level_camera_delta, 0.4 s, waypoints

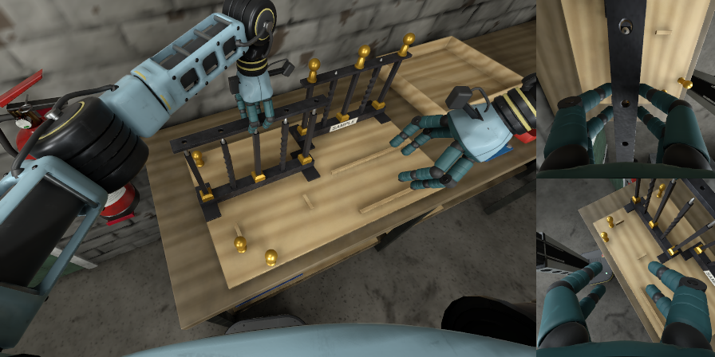R 248 342 262, -57 82 6, 10 0 100, 59, tips 18 -38 131, 19 37 131, -19 38 131, -19 -38 131. L -32 405 435, -1 100 -1, 41 0 -91, 27, tips 18 21 130, 19 -22 131, -19 -22 131, -19 21 131. Base. Head -6 56. Camera 696, 0 83 55, 100 0 0

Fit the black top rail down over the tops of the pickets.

R500500500500500500501t500500500i500500500m500501500r500500500 L500506500500500500485t500475488i500539477m500539478r500462478 B500500500
